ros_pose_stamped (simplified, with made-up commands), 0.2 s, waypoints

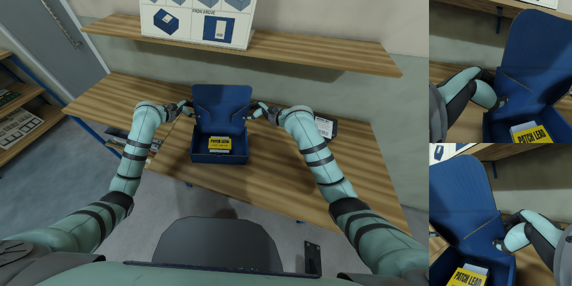R 551 -87 952, 7 82 -57, 100 -8 0, 12, tips 10 29 102, 18 53 104, 3 54 104. L 550 91 951, 8 -82 -57, -100 -9 0, 11, tips 10 -30 102, 17 -53 104, 3 -55 104. Base. Head 3 49. Camera 132 4 1363, 56 4 -83, 6 -100 -1
right_pose: {position: {x: 0.5506, y: -0.0874, z: 0.9521}, orientation: {x: -0.652, y: -0.601, z: -0.340, w: 0.312}}
right_gripper: {position: 0.0117}
right_thumb: {thumb_x: 0.0103, thumb_y: 0.0292, thumb_z: 0.1022}
right_index: {index_x: 0.0177, index_y: 0.0527, index_z: 0.1041}
right_middle: {middle_x: 0.0029, middle_y: 0.0544, middle_z: 0.1036}
left_pose: {position: {x: 0.5504, y: 0.0911, z: 0.9511}, orientation: {x: 0.656, y: -0.596, z: 0.342, w: 0.312}}
left_gripper: {position: 0.0113}
left_thumb: {thumb_x: 0.0103, thumb_y: -0.0299, thumb_z: 0.1021}
left_index: {index_x: 0.0174, index_y: -0.0530, index_z: 0.1040}
left_middle: {middle_x: 0.0032, middle_y: -0.0546, middle_z: 0.1044}
base: {forward: 0.0000, left: 0.0000, turn_left: 0.000}
head: {pan: 0.056, tilt: 0.855}

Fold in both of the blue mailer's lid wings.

right_pose: {position: {x: 0.5470, y: -0.1266, z: 0.9541}, orientation: {x: -0.653, y: -0.602, z: -0.340, w: 0.310}}
right_gripper: {position: 0.0434}
right_thumb: {thumb_x: 0.0131, thumb_y: 0.0103, thumb_z: 0.1044}
right_index: {index_x: 0.0177, index_y: 0.0649, index_z: 0.1054}
right_middle: {middle_x: 0.0039, middle_y: 0.0664, middle_z: 0.1049}
left_pose: {position: {x: 0.5463, y: 0.1298, z: 0.9532}, orientation: {x: 0.656, y: -0.596, z: 0.342, w: 0.313}}
left_gripper: {position: 0.0473}
left_thumb: {thumb_x: 0.0130, thumb_y: -0.0090, thumb_z: 0.1041}
left_index: {index_x: 0.0175, index_y: -0.0680, index_z: 0.1050}
left_middle: {middle_x: 0.0042, middle_y: -0.0700, middle_z: 0.1046}
base: {forward: 0.0005, left: -0.0008, turn_left: 0.000}
head: {pan: 0.063, tilt: 0.858}
